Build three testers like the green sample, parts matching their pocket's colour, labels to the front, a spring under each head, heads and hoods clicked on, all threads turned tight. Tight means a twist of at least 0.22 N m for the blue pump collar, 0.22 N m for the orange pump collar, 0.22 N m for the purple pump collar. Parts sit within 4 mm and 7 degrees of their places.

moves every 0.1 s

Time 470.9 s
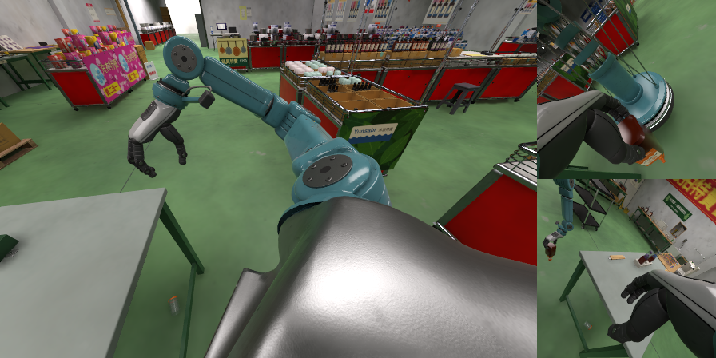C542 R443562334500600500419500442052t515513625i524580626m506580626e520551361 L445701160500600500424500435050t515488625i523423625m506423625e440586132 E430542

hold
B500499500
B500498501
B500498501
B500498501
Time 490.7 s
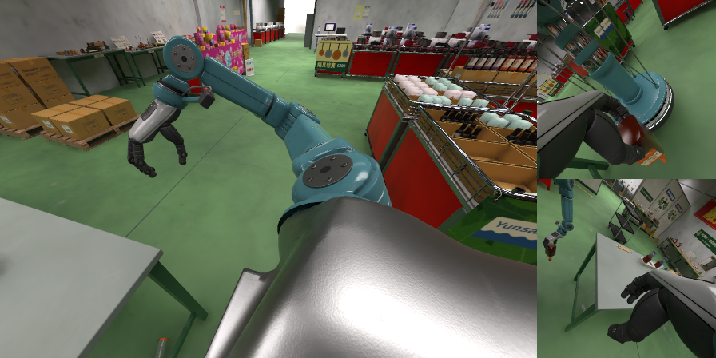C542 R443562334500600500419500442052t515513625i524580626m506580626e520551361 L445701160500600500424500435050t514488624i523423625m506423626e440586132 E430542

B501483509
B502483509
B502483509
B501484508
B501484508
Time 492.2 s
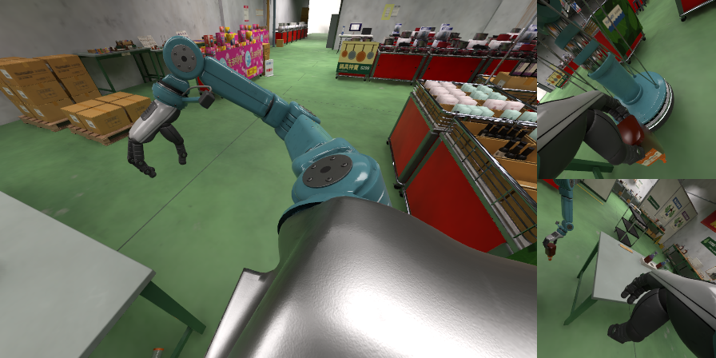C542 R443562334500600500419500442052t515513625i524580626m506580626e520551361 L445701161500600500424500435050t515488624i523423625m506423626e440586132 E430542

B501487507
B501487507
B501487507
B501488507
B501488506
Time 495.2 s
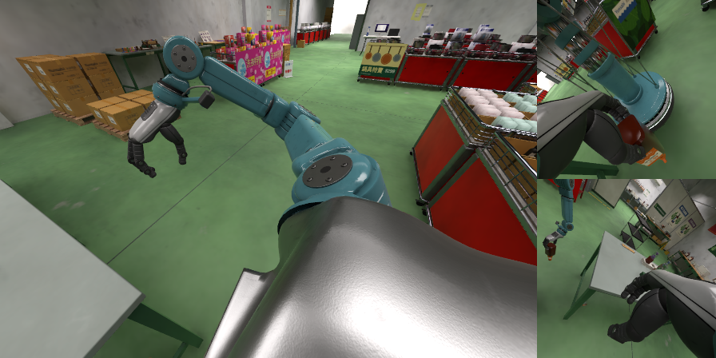C542 R443562334500600500419500442052t515513625i524580626m506580626e520551361 L444701161500600500424500435050t516488624i523423625m506423626e440586132 E430542

hold
B500499500
Lt501466492i499518496m499517494 B500498501
hold
B500498501
B500498501
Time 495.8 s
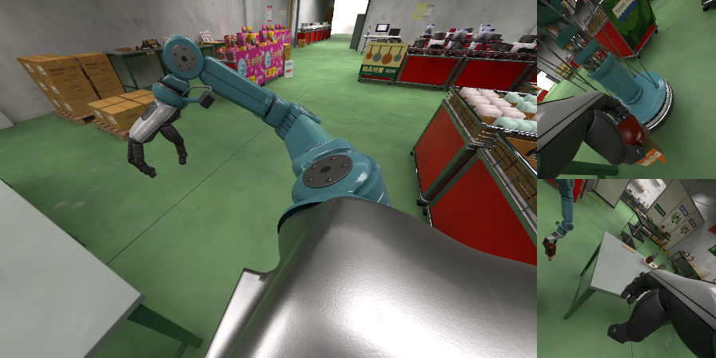C542 R443562334500600500419500442052t515513625i524580626m506580626e520551361 L445701161500600500424500435050t515488624i524423625m506423625e440586132 E430542

B500497502
B500497502
B500497502
B501497502
B501496502
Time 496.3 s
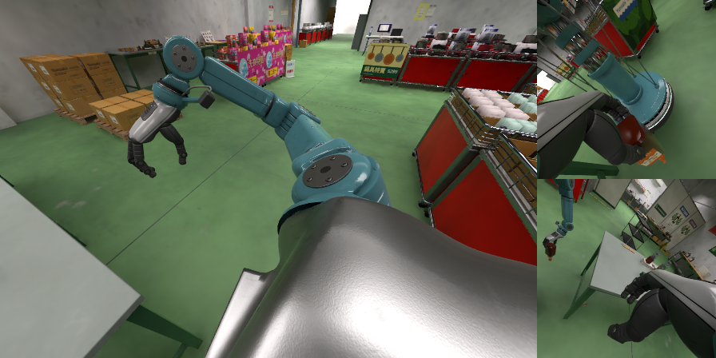C542 R443562334500600500419500442052t515513625i524580626m506580626e520551361 L444701161500600500424500435050t515488624i524423625m506423625e440586132 E430542

B500496503
B500496503
B501495503
B501495503
B500495503
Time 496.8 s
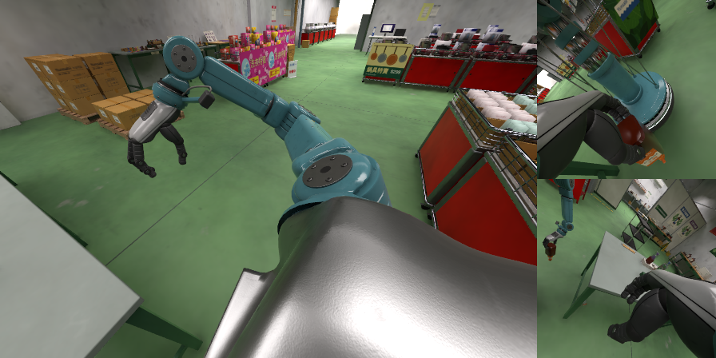C542 R443562334500600500419500442052t515513625i524580626m506580626e520551361 L445701160500600500424500435050t515488624i524423625m506423625e440586132 E430542

B500495503
B501495503
B501495503
B500495503
B500495503
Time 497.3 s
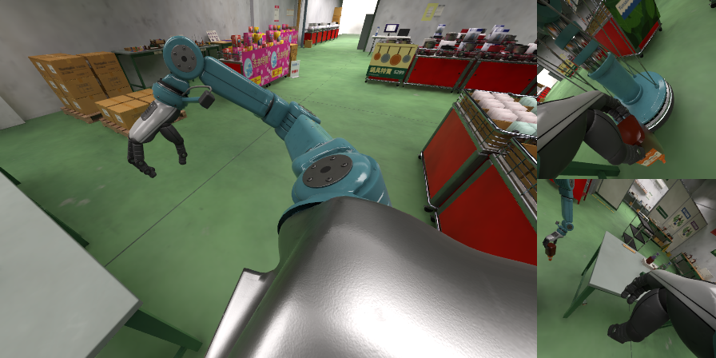C542 R443562334500600500419500442052t515513625i524580626m506580626e521551361 L445701160500600500424500435050t515488624i524423625m506423625e440586132 E430542

B501495503
B501495503
B501495504
B500495504
B500495503
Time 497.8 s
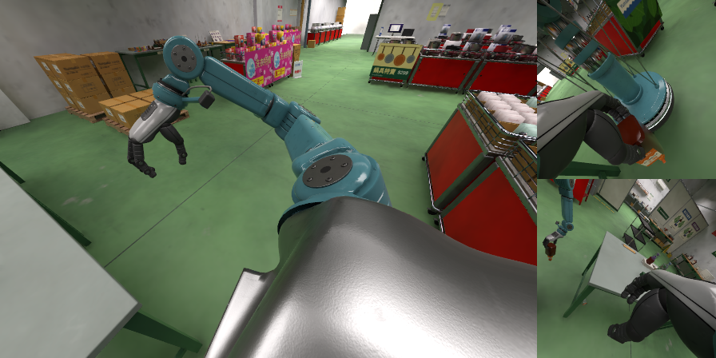C542 R443562334500600500419500442052t515513625i524580626m506580626e520551361 L445701161500600500424500435050t515488624i524423625m506423625e440586132 E430542

B500495503
B501495503
B501495503
B501495503
B500495503
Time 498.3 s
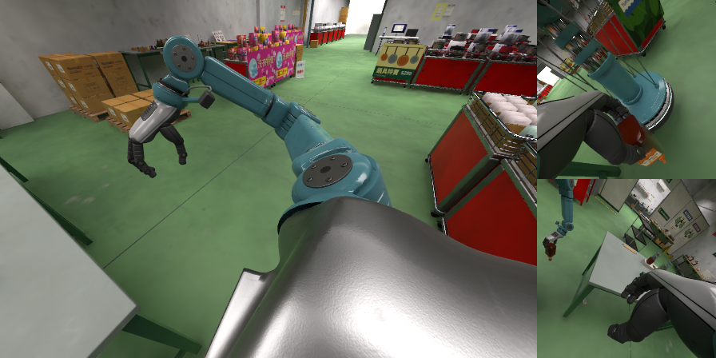C542 R443562334500600500419500442052t515513625i524580626m506580626e520551361 L445701161500600500424500435050t515488624i524423625m506423625e440586132 E430542

B500496502
B500496502
B501497502
B501497503
B500497502
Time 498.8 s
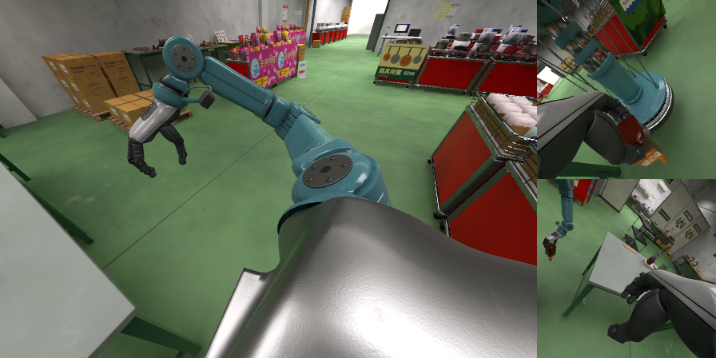C542 R443562334500600500419500442052t515513625i524580626m506580626e520551361 L445701161500600500424500435050t515488624i524423625m506423625e440586132 E430542

B500497502
B500497501
B500498501
B500498501
hold
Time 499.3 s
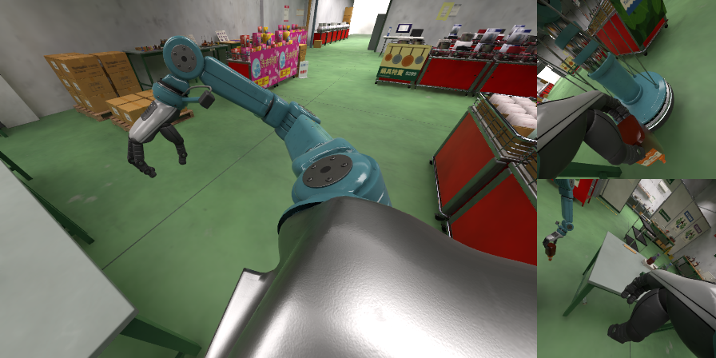C542 R443562334500600500419500442052t515513625i524580626m506580626e520551361 L445701161500600500424500435050t515488624i524423625m506423625e440586132 E430542

B500499501
hold
Lt503465492i497518496m501517495
hold
B500499501
hold
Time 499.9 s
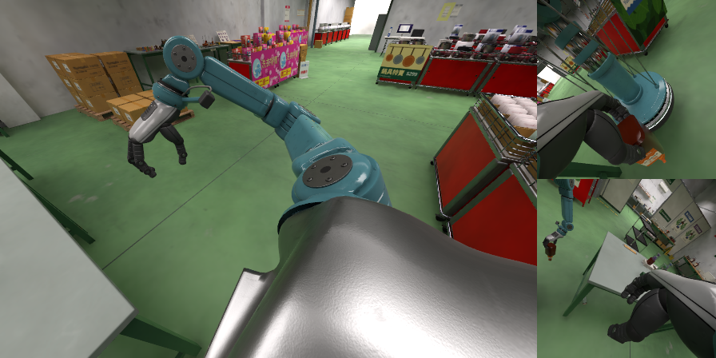C542 R443562334500600500419500442052t515513625i524580626m506580626e520551361 L445701161500600500424500435050t515488624i523423625m507423625e440586132 E430542

hold
B501499500
hold
B500498501
hold
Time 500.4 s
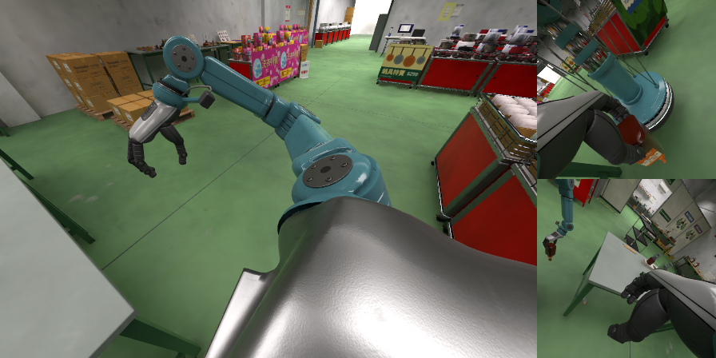C542 R443562334500600500419500442052t515513625i524580626m506580626e520551361 L445701161500600500424500435050t515488624i523423625m507423625e440586132 E430542

B500498501
B500498502
B500497502
B501497502
B501497502
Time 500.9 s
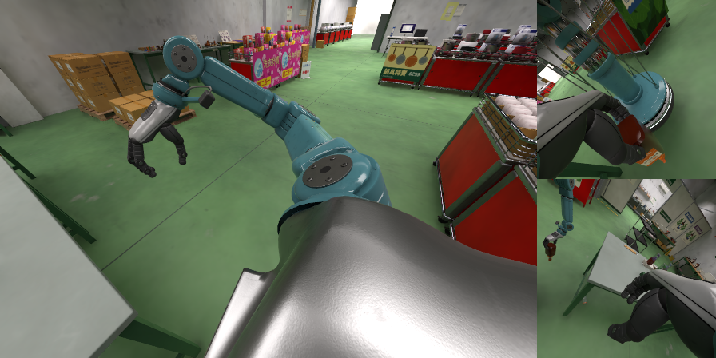C542 R443562334500600500419500442052t515513625i524580626m506580626e520551361 L444701161500600500424500435050t515488624i523423625m507423625e439586132 E430542

B500497502
B500496502
B500496503
B501496503
B501495503
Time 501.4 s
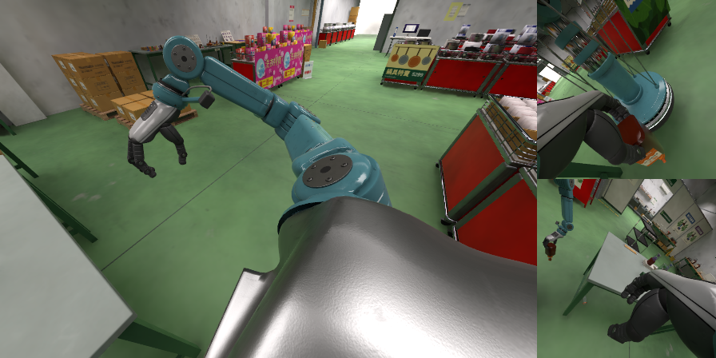C542 R443562334500600500419500442052t515513625i524580626m506580626e520551361 L445701161500600500424500435050t515488624i523423625m507423625e440586132 E430542

B500495503
B500495503
B501495503
B501495503
B500495503
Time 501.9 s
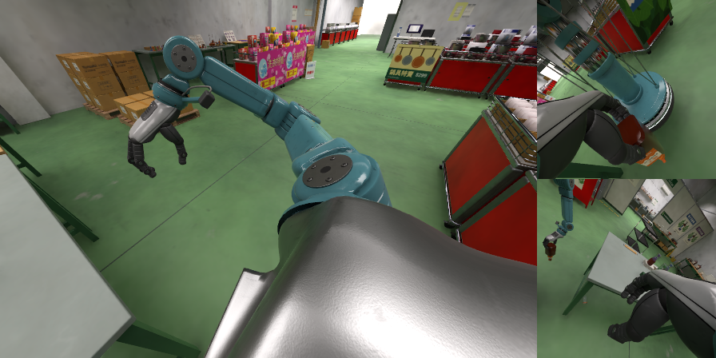C542 R443562334500600500419500442052t515513625i524580626m506580626e521551361 L445701160500600500424500435050t515488624i523423625m507423625e440586132 E430542

B500495503
B501495503
B501495503
B500495504
B500495504
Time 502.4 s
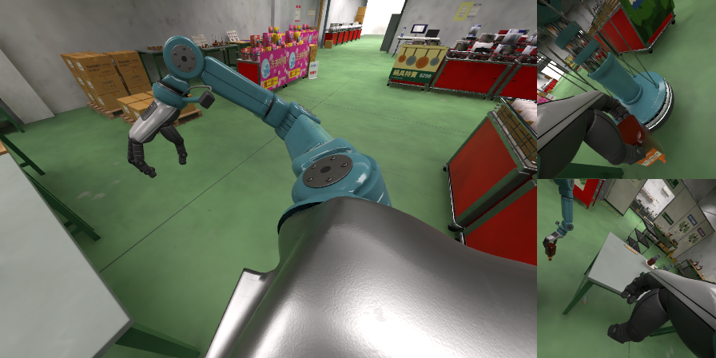C542 R443562334500600500419500442052t515513625i524580626m506580626e520551361 L445701161500600500424500435050t515488624i523423625m507423625e439586132 E430542

B501495503
B501494503
B501494503
B500495503
B500496503
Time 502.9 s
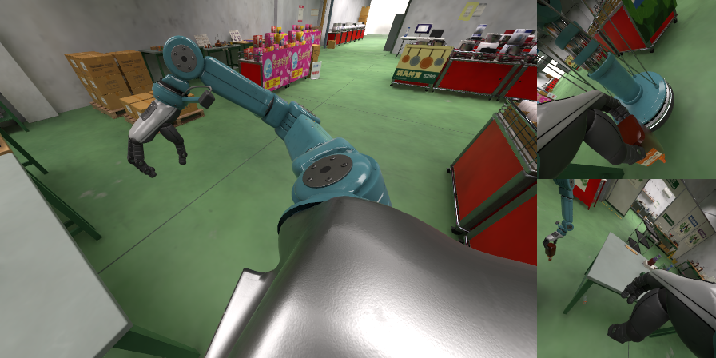C542 R443562334500600500419500442052t515513625i524580626m506580626e520551361 L445701160500600500424500435050t515488624i523423625m507423625e439586132 E430542

B500496503
B501496503
B501496503
B500496502
B500496502
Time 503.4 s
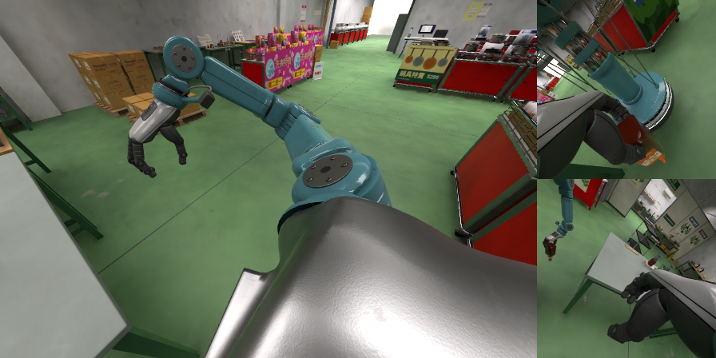C542 R443562334500600500419500442052t515513625i524580626m506580626e520551361 L445701161500600500424500435050t515488624i523423625m507423625e440586132 E430542

B500496502
B501497502
B501497502
B500497502
hold
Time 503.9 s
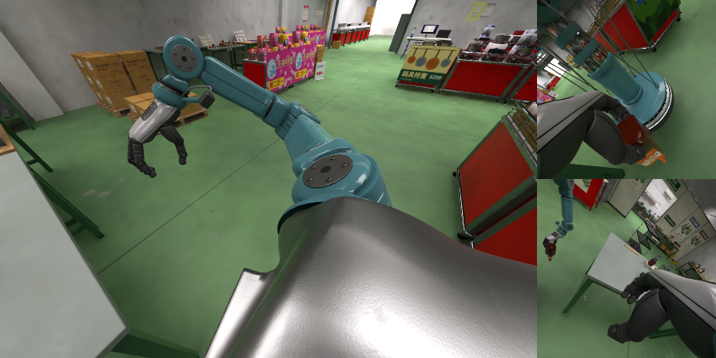C542 R443562334500600500419500442052t515513625i524580626m506580626e520551361 L445701160500600500424500435050t515488624i523423625m507423625e440586132 E430542

B500498501
hold
hold
B500499501
hold
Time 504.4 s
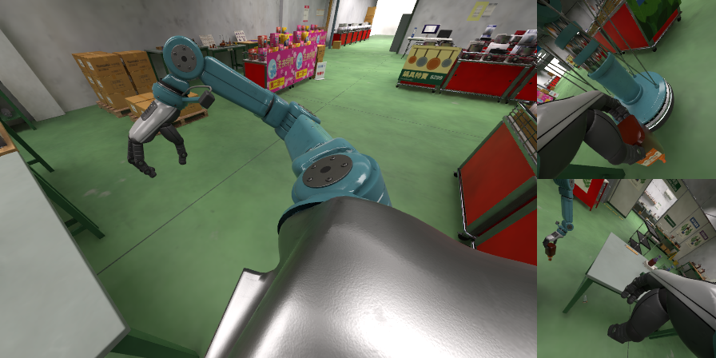C542 R443562334500600500419500442052t515513625i524580626m506580626e520551361 L445701161500600500424500435050t515488624i523423625m507423625e440586132 E430542

hold
hold
hold
B500499500
B500498501
hold
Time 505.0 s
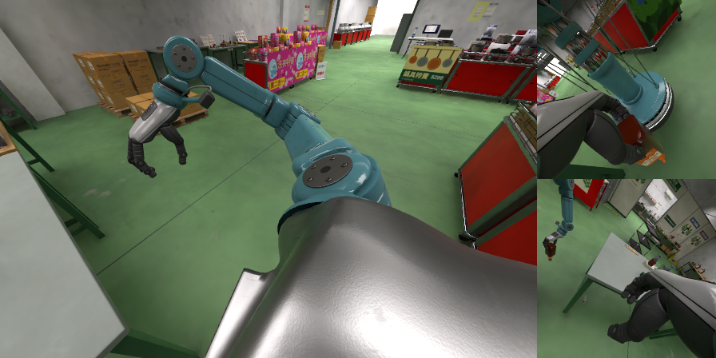C542 R443562334500600500419500442052t515513625i524580626m506580626e520551361 L445701160500600500424500435050t515488624i523423625m507423625e440586132 E430542

B501498501
B501498502
B500497502
B500497502
B500497502
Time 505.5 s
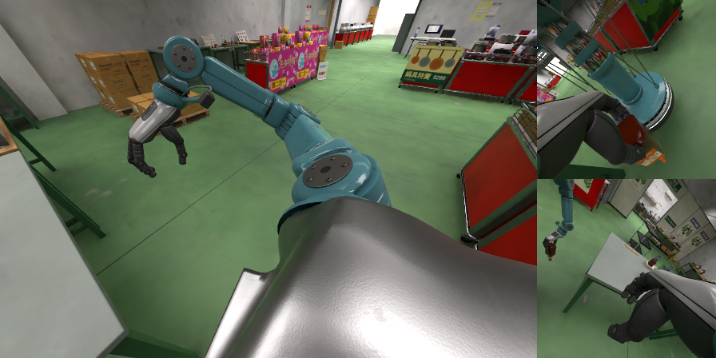C542 R443562334500600500419500442052t515513625i524580626m506580626e520551361 L444701161500600500424500435050t515488624i523423625m507423625e439586132 E430542

B500496502
B501496502
B501496503
B500496503
B500496503
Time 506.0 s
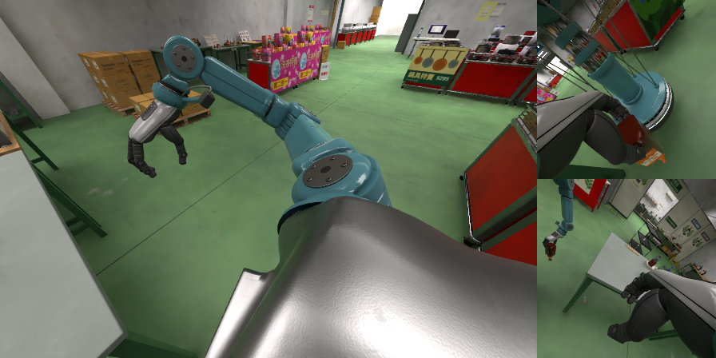C542 R443562334500600500419500442052t515513625i524580626m506580626e520551361 L445701161500600500424500435050t515488624i523423625m507423625e440586132 E430542

B501495503
B501495503
B500495503
B500495503
B501495503
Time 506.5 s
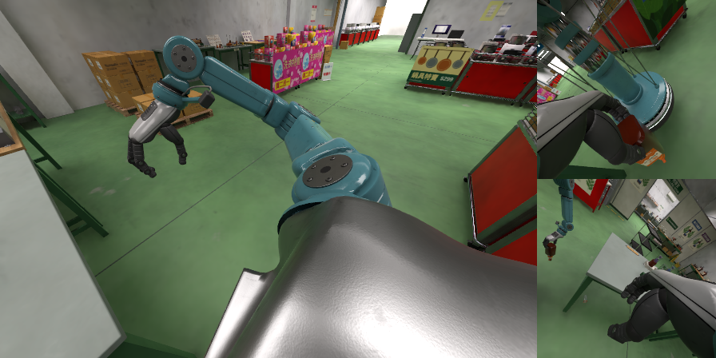C542 R443562334500600500419500442052t515513625i524580626m506580626e520551361 L444701161500600500424500435050t515488624i523423625m507423625e439586132 E430542

B501495503
B500495503
B500495503
Lt504465492i499517496m499517495 B501494504
B501494504
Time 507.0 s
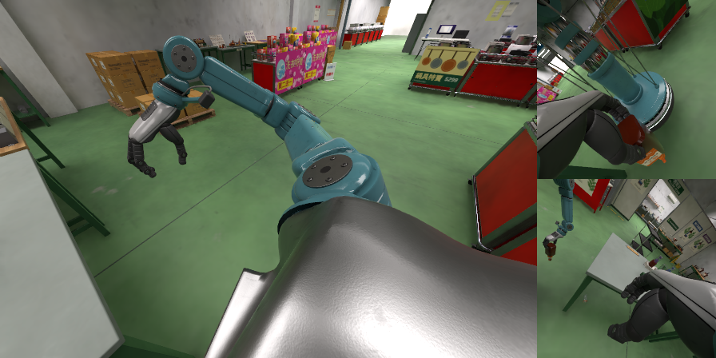C542 R443562334500600500419500442052t515513625i524580626m506580626e520551361 L445701161500600500424500435050t516488624i524423625m507423625e439586132 E430542

B501495503
B500495503
B500495503
B500495503
B501496503
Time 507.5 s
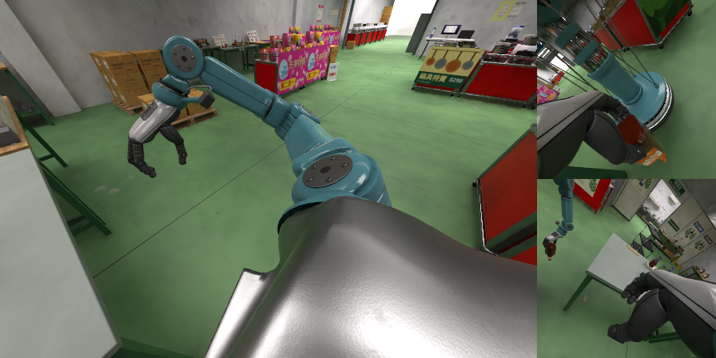C542 R443562334500600500419500442052t515513625i524580626m506580626e520551361 L445701160500600500424500435050t517488624i524423625m507423625e439586132 E430542

B501496503
Lt501465492m499517495 B501496503
B500496502
B500496502
B500496502
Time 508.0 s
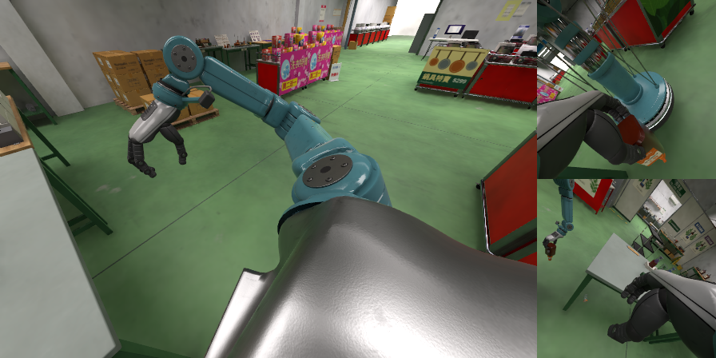C542 R443562334500600500419500442052t515513625i524580626m506580626e520551361 L444701161500600500424500435050t516488624i524423625m506423625e439586132 E430542

B500496502
B501497502
B501497502
B500498502
B500498502
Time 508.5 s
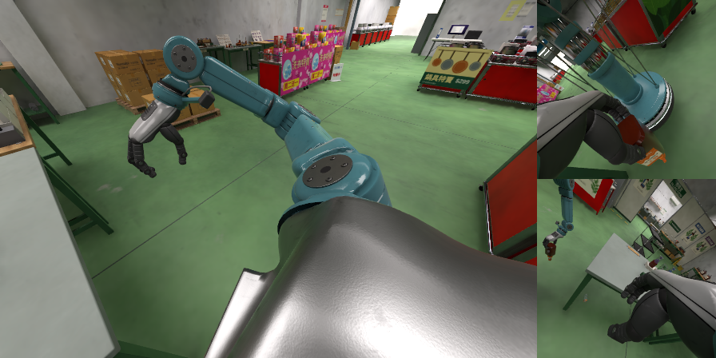C542 R443562334500600500419500442052t515513625i524580626m506580626e520551361 L445701160500600500424500435050t516488624i524423625m506423625e440586132 E430542

hold
B500499500
hold
B500499501
hold
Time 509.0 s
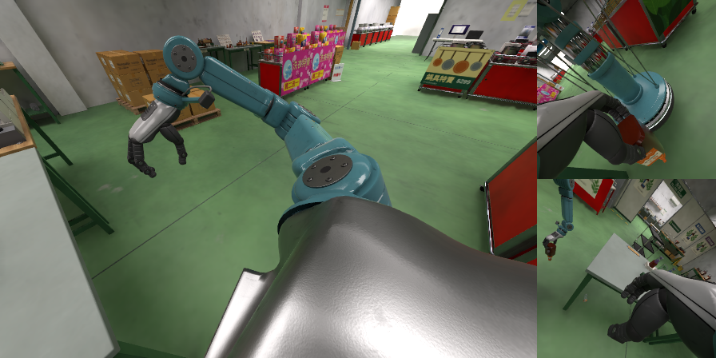C542 R443562334500600500419500442052t515513625i524580626m506580626e520551361 L445701161500600500424500435050t516488624i524423625m506423625e439586132 E430542

hold
hold
B500499500
hold
B500498501
hold
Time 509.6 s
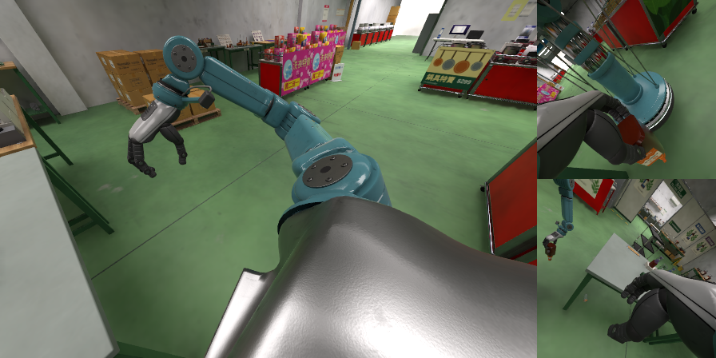C542 R443562334500600500419500442052t515513625i524580626m506580626e520551361 L445701161500600500424500435050t516488624i524423625m506423625e440586132 E430542

B501498502
B501497502
B500497502
B500497502
B500496502
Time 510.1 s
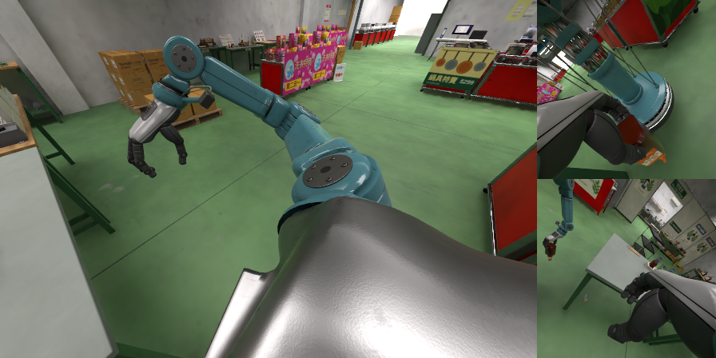C542 R443562334500600500419500442052t515513625i524580626m506580626e520551361 L444701161500600500424500435050t516488624i524423625m506423625e439586132 E430542

B500496502
B501496502
B501496503
B500496503
B500496503
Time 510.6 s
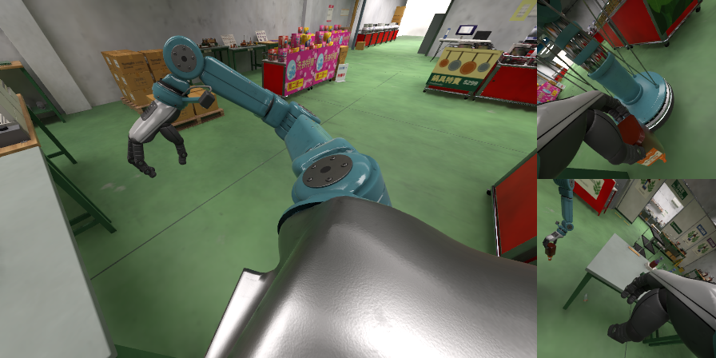C542 R443562334500600500419500442052t515513625i524580626m506580626e520551361 L445701161500600500424500435050t516488624i524423625m506423625e440586132 E430542

B501495503
B501495503
B500495503
B500495503
B501495503
